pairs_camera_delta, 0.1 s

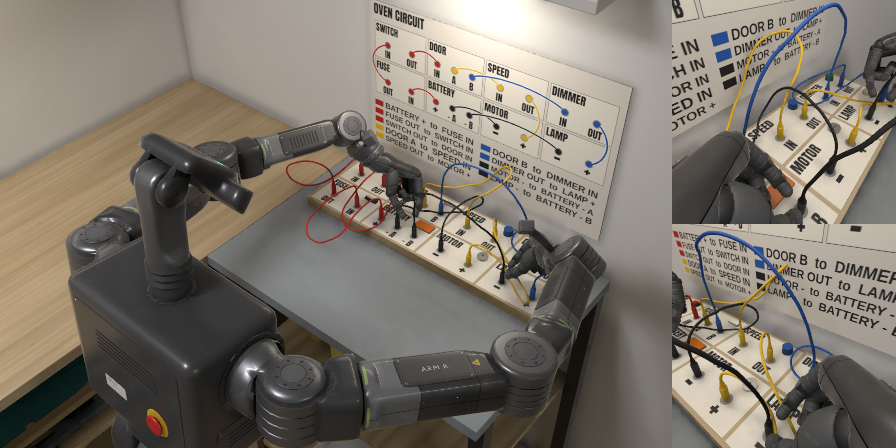R 345 88 1576, -49 50 72, 38 -62 69, 6, tips 15 33 124, 15 62 125, 6 44 74, -10 41 65, -21 38 59. L 156 -26 1718, 15 98 10, -96 17 -22, 4, tips 15 -33 124, 16 -61 125, 6 -44 74, -10 -40 66, -22 -39 59. Base. Camera 1186, -5 -76 -65

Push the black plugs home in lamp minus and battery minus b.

R: position x=-19 y=+3 z=-38 rotation rx=+0.0 ry=+0.0 rz=-0.1 grip=+1 thumb thumb_x=+0 thumb_y=+0 thumb_z=+0 index index_x=+0 index_y=+0 index_z=+0 middle middle_x=+0 middle_y=+0 middle_z=+0 ring ring_x=+0 ring_y=+0 ring_z=+0 little little_x=+0 little_y=+0 little_z=+0 | L: position x=-28 y=+2 z=-33 rotation rx=-0.1 ry=+0.1 rz=+0.0 grip=+1 thumb thumb_x=+0 thumb_y=+0 thumb_z=+0 index index_x=+0 index_y=+0 index_z=+0 middle middle_x=+0 middle_y=+0 middle_z=+0 ring ring_x=+0 ring_y=+0 ring_z=+0 little little_x=+0 little_y=+0 little_z=-1 | base forward=+0 left=+0 turn_left=+0.0
